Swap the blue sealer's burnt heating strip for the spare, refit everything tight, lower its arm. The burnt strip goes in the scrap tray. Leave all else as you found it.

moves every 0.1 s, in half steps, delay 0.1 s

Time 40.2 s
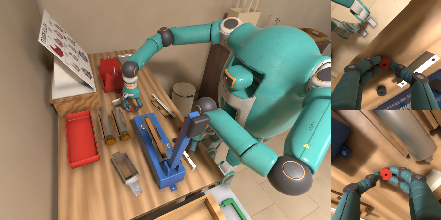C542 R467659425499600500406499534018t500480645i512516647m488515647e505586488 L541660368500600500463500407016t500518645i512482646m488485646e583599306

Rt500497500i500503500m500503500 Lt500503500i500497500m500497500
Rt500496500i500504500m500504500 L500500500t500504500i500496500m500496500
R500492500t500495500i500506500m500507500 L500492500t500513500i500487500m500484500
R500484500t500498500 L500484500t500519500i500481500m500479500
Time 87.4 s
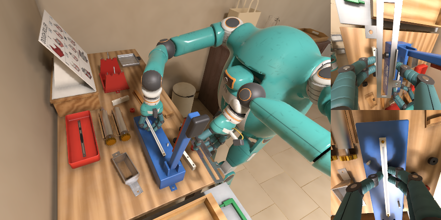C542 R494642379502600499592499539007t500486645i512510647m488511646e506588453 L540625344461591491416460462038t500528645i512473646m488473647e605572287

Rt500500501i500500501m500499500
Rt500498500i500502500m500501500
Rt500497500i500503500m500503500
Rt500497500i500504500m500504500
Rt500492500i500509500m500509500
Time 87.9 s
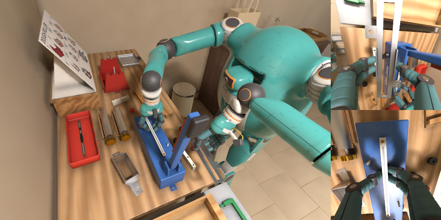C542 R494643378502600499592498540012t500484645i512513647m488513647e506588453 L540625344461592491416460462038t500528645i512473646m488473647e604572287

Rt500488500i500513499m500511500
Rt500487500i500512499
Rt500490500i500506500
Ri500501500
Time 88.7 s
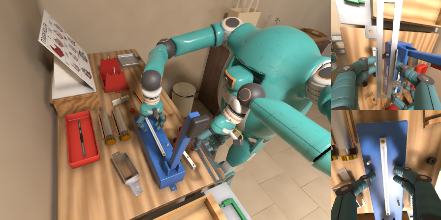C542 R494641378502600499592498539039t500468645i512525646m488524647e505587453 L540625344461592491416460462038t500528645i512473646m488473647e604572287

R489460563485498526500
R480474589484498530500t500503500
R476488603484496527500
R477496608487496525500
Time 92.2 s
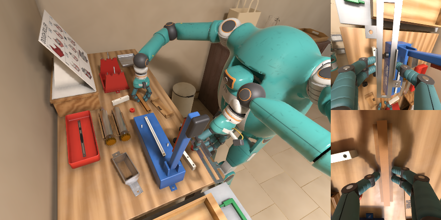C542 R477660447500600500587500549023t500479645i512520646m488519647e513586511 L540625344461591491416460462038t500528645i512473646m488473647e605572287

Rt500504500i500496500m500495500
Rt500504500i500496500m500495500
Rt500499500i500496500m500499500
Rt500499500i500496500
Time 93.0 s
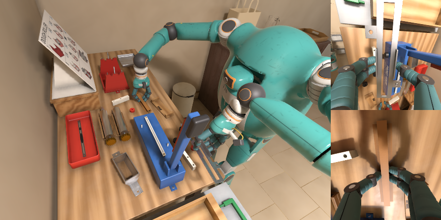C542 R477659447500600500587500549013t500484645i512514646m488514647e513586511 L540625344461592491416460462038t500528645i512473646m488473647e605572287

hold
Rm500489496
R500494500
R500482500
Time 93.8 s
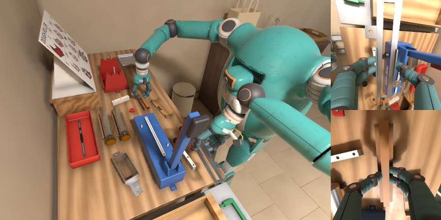C542 R477649447491600496588510547012t500485645i512514646m488513647e515579517 L540625344461591491416460462038t500528645i512473646m488473647e605572287

R514414458484502530500
R522438431485502529500
R527462410488502523500
R531482399490504516500e463526434
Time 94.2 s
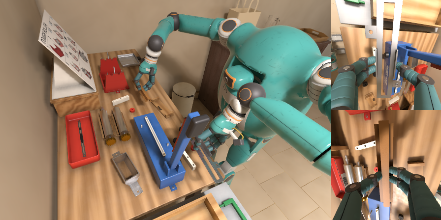C542 R479634438471595486584532544012t500485645i512514646m488513647e516576518 L540625344461591491416460462038t500528645i512473646m488473647e605572287

R531496396492504509500e460530415
R530500394
R530502394502502496500
R529500393504502489500
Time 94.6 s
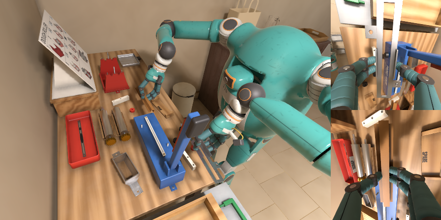C542 R486632415463591482582541540012t500485645i512514646m488513647e507582501 L540625344461592491416460462038t500528645i512473646m488473647e605572287

R529498393507502483500
R527498397512502477500
R526500395513502473500
R524502397515504468500
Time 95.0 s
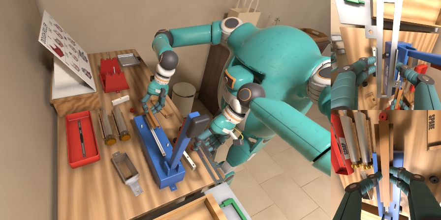C542 R492632392475596488587528540012t500485645i512514646m488513647e503585473 L540625344461591491416460462038t500528645i512473646m488473647e605572287

R522508409513504470500
R517516432510502475500
R510516460507500483500
R502506485
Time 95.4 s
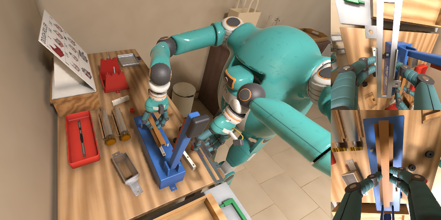C542 R498634371499600499591502540012t500485645i512514646m488513647e507584445 L540625344461592491416460462038t500528645i512473646m488473647e605572287

R499500498500500500500
Lt500482494i500512497
hold
hold
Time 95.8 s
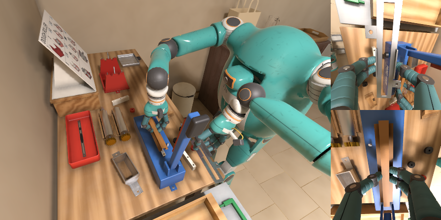C542 R498635370500600500591500541012t500485645i512514646m488513647e508584444 L540625344461591491416460462038t500528645i512473646m488473647e605572287

R499512498502498499500
R499520498503498497500
R499522498503498497500
R498516501
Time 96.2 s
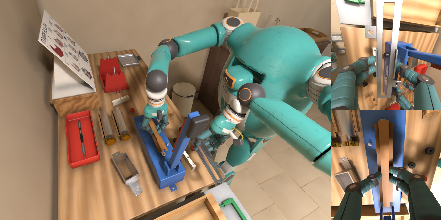C542 R498637370501600501591499541012t500485645i512514646m488513647e508585443 L540625344461592491416460462038t500528645i512472646m488472647e605572287

R500516500
R500514500
R500512500
R500510500
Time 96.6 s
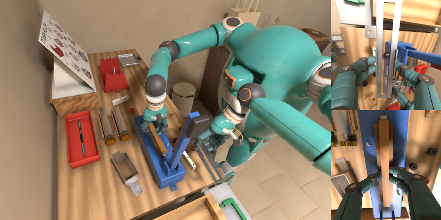C542 R498640370501600501591498542012t500485645i512514646m488513647e509586443 L540625344461591491416460462038t500528645i512472646m488472647e605572287

R500508500
R500506500
hold
hold
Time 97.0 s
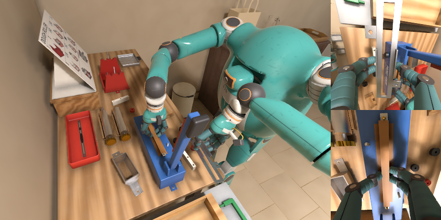C542 R498642370501600501591498542011t500485645i512514646m488513647e509587443 L540625344461591491416460462038t500528645i512472646m488472647e605572287

hold
Rt500506498i500495498m500495498
Rt500499500i500499500m500499500
Rt500498500i500502500m500502500
Rt500497500i500503500m500503500
Rt500497500i500504500m500504500
Rt500493500i500508500m500510500
Rt500493500i500508500m500512500
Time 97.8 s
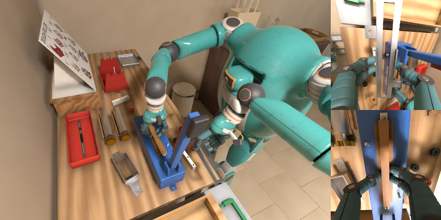C542 R498642370501600501591498542019t500480645i512517646m488516646e509587443 L540625344461592491416460462038t500528645i512472646m488472647e605572287

Rm500512500
Rm500504500
hold
R500492500i500501500m500498500
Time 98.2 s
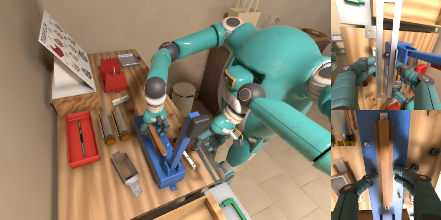C542 R498642370501600501591498542034t500474645i512524646m488527646e509587443 L540625344461591491416460462038t500528645i512472646m488472647e605572287

R500476500
R497464508497496505500 L495500515500500497500
R488458523491488514500 L482502543502500493500
R479466542487480519500 L470504566502500487500
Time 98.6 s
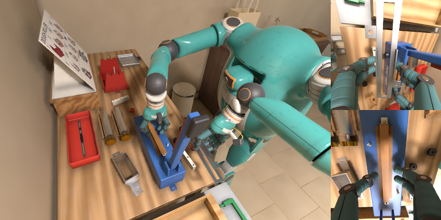C542 R498638371500600500590500543034t500474645i512525647m488525646e508585445 L540625345461592491416461462038t500528645i512472646m488472647e603572287

R471478558486478520500 L463506580504500483500
R466488564487476522500 L459506586504500483500
R464496568490474522500 L459506586504500483500
R461500574493474519500 L452506582504500483500
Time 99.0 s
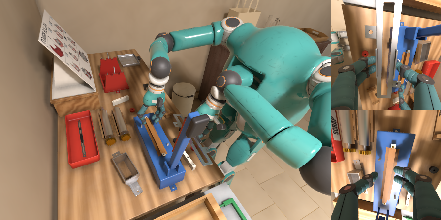C542 R490632384483598488579521558034t500474645i512525647m488525646e503583468 L531627364474596494412473462038t500528645i512472646m488472647e577577303

R455500579496472517500 L440506571502500485500
R450500583499470514500 L426508549502500485500
R450502586505470509500 L415508518504500483500
R452504585510470502500 L410508491505500485500
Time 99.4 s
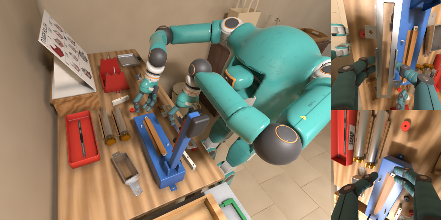C542 R480632402474595481561531573034t500474645i512525647m488525646e504581489 L517629377487599496409486461038t500528645i512472646m488472647e564578318

R451506580514470495500 L410508473505500485500
R456520571516470491500 L426514467504500486500
R460538561518472487500 L448522474502500490500
R473552545518474484500 L473520487
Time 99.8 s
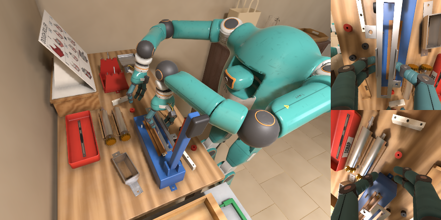C542 R471634417480597485546523586034t500474645i512525647m488525646e506579497 L501631373498600500408498461038t500528645i512472646m488472647e560577325

R483560526518476481500 L490510495500500500500
R489562512517478483500
R494554505514482485500
R498536501509488489500
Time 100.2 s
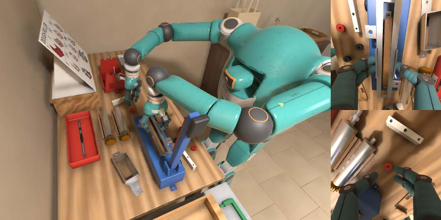C542 R466649424497600497529504596034t500474645i512525647m488525646e505584490 L498635371500600500408500461038t500528645i512472646m488472647e558578327

R500514500
R500502500
hold
hold
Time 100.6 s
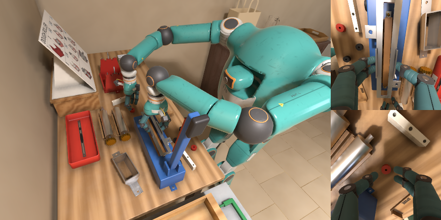C542 R466652424500600500526500597034t500474645i512525647m488525646e504585489 L498634371500600500408500461038t500528645i512472646m488472647e558578327

hold
hold
L499498498
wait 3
L497508500502498499500
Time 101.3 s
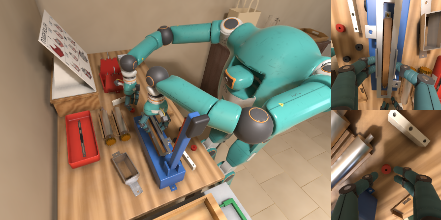C542 R466652424500600500526500597034t500474645i512525647m488525646e504585489 L498634371500600500408500461038t500528645i512472646m488472647e558578327

L497520500503498497500
L498524501
L500518500
L500516500
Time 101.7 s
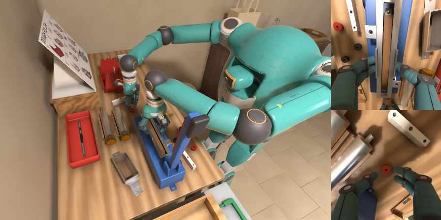C542 R466652424500600500526500597034t500474645i512525647m488525646e504585489 L497638371501600501408502460038t500528645i512472646m488472647e558580328

L500516500
L500514500
L500512500
L500510500
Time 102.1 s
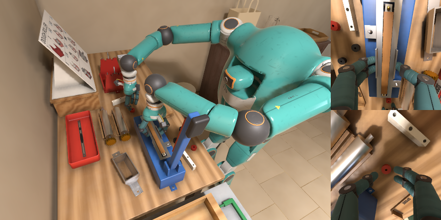C542 R466652424500600500526500597034t500474645i512525647m488525646e504585489 L497641371501600501408501460038t500528645i512472646m488472647e558582328

L500506500
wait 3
L500502500t500492498i500507499m500507499
Lt500501500i500501500m500501500
Lt500502500i500499500m500499500
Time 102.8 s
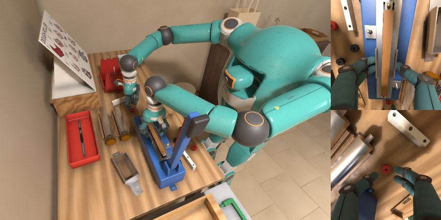C542 R467652424500600500526500597034t500474645i512525647m488525646e504585489 L497643371501600501408501460041t500529645i512471647m488471647e559582328

Lt500502500i500497500m500497500
Lt500503500i500496500m500496500
R500500500 Lt500504500i500495500m500495500
Li500497500m500495500
Lm500495499
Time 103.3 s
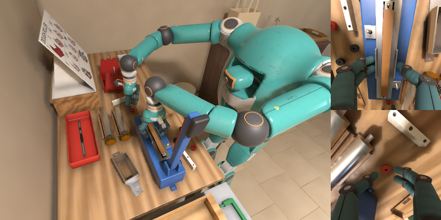C542 R466652424500600500526500597034t500474645i512525647m488525646e504585489 L497643371501600501408501460048t500533645i512467647m488468647e559583328

hold
Lm500499500
R500500500500482500500 L500496500t500501500m500501500
R500500500500450500500 L500486500
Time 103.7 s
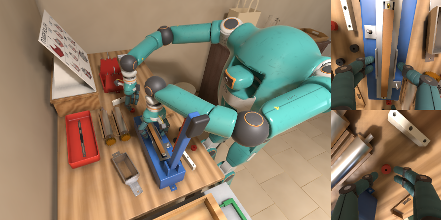C542 R466652424500600500526500597034t500474645i512525647m488525646e504585489 L497643371501600501408501460052t500534645i512467647m488464646e559583328

R500500500500430500500 L500480500
R501500502500424500500 L500478500m500501500
R501500502500422500500 L507474499500492503500
R500498500500422500500 L523466499499480508500
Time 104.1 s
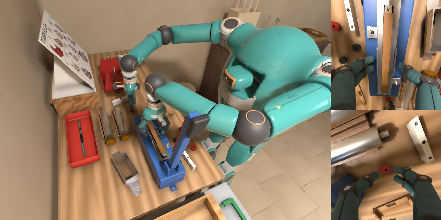C542 R467652425500600500480500598034t500474645i512525647m488525646e504584489 L497640371501600501408501460052t500535645i512467647m488465646e558581328

R500500500500422500500 L540468497501472513500
R501500502500422500500 L554478495502470514500
R501500502500422500500 L561488497503468513500
R498500501500422500500 L564494497505468512500
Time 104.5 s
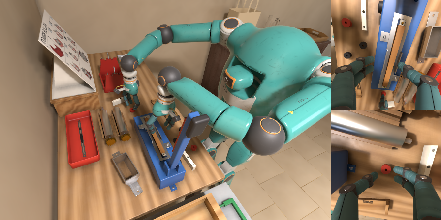C542 R467652425500600500424500565034t500474645i512525647m488525646e504583489 L507633370490600501419493441051t500535645i512467647m488466646e566580316

R498500501500440500500 L564498497505466509500
R500500500500472500500 L565500496505466506500
L565502496505466503500
R500500500 L568504496506466500500
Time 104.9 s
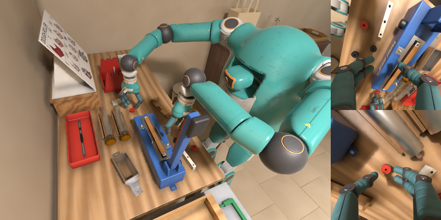C542 R467652425500600500406500535034t500474645i512525647m488525646e504582489 L519632370484599501435490425051t500535645i512466647m488466646e572582309

L565510496506466498500
L560518496505466493500
L554530498503466492500
L544540499504466489500e515522492
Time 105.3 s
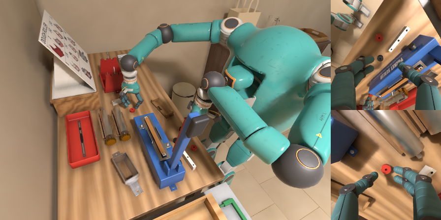C542 R467652425500600500406500535034t500474645i512525647m488525646e504582489 L535635369485599500459494409051t500535645i512466647m488466646e579587303

L531550496505468488500
L519556497504468486500
L510556499501470486500
L503550500499474487500
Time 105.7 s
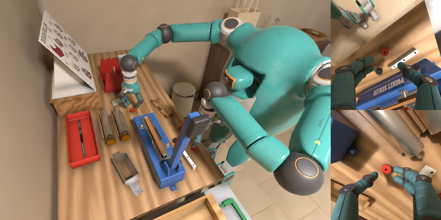C542 R467652425500600500406500535034t500474645i512525647m488525646e504582489 L541646368495600500483499401051t500535645i512466647m488466646e581594304

L500536500501482492500
hold
L500502500500498500500
hold
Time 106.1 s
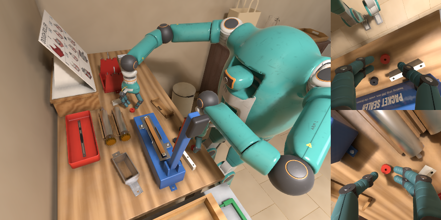C542 R467652425500600500406500535034t500474645i512525647m488525646e504582489 L542653368500600500494500400051t500535645i512466647m488466646e582597305

hold
hold
R503516500 L500514500t500496500i500505500m500505500
R504532499 L500528500
R503534500 L500532500t500496500i500505500m500505500
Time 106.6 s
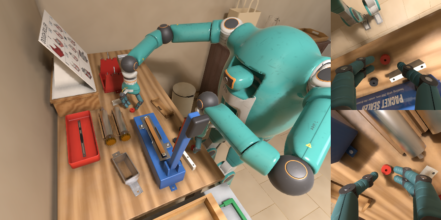C542 R467654425500600500406500535034t500474645i512525647m488525646e504583489 L542655368500600500494500400048t500533645i512468647m488468646e582597305

R500526500 L500526500t500496500i500505500m500505500
R500514500 L500514500t500496500i500504500m500505500
Lt500496500
R500500500 L500500500t500497500i500503500
